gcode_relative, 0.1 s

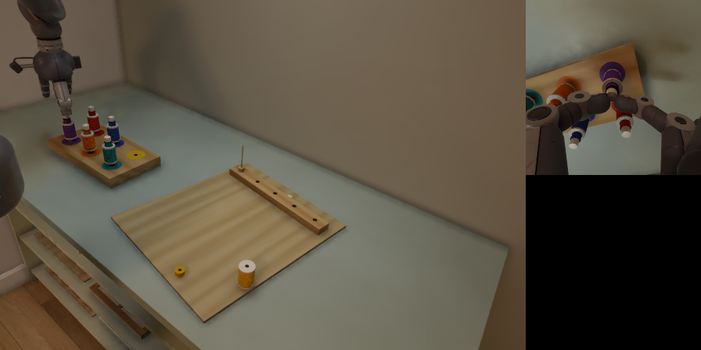R 570 445 133, 0 0 -100, 47 88 0, 4, tips 0 -16 158, 30 124 157, 0 11 160, -30 124 157. Base. Camera -55 -521 606, 76 37 -53, 49 -87 8

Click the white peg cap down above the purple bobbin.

G91 G1 X-0.4 Y-0.5 Z-2.7 A0.0 B0.0 C0.0 S0.4
M100 (thumb) 0.0 2.4 0.2
